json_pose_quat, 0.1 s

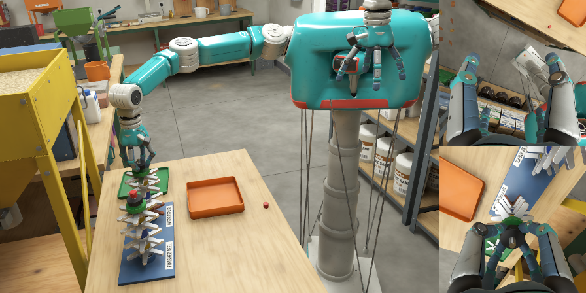R 460 -653 1064, 0 0 -100, 4 -100 0, 31, tips 0 -22 122, 21 0 122, 0 22 123, -23 0 123. L 419 -18 1305, 0 0 -100, 0 -100 0, 126, tips 0 73 123, 73 0 123, 0 -73 123, -73 0 123. Base. Camera 1358 -209 1597, -87 -19 -46, -17 98 -8
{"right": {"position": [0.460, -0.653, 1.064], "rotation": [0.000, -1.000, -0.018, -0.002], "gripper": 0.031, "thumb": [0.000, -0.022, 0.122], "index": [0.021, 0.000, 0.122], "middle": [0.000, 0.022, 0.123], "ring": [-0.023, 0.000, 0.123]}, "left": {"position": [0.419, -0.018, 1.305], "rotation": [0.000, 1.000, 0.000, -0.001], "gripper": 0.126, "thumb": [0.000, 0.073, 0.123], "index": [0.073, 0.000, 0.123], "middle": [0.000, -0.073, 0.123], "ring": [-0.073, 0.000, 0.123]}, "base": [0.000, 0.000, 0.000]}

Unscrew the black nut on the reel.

{"right": {"position": [0.460, -0.655, 1.066], "rotation": [-0.001, -0.967, -0.255, -0.005], "gripper": 0.016, "thumb": [0.000, -0.007, 0.114], "index": [0.000, 0.000, 0.111], "middle": [0.000, -0.001, 0.111], "ring": [0.000, 0.000, 0.112]}}
